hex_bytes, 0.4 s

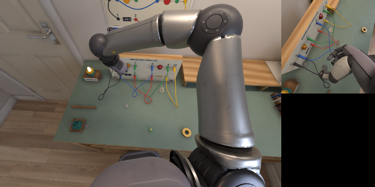R -112 431 393, -42 75 51, 80 57 -19, 10, tips 15 23 91, 14 55 92, 6 36 62, -8 34 55. Base. Head -8 60. Camera 682, 0 87 50, 100 0 0

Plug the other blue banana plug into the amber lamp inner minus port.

done
